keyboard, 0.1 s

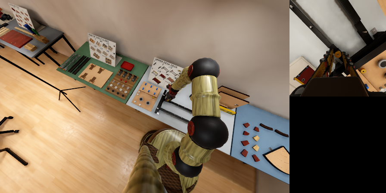R 256 990 393, 0 100 1, -91 0 -42, 32. Base. Camera 1057, 0 92 40, 100 0 0

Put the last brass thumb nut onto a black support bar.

> r9 s1 q1
